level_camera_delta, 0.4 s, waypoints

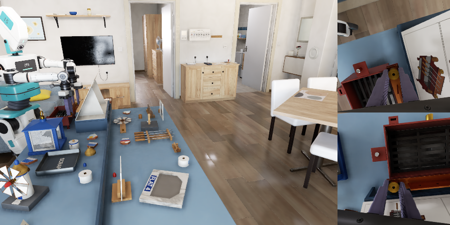R -695 520 1443, 0 100 -1, 4 1 100, 25. L -745 520 1677, 0 100 1, 100 0 7, 24. Base. Camera 640, 0 34 94, 100 1 0

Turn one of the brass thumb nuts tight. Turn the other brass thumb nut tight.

R501500501500588500475 L502500500500588500476 B500500500
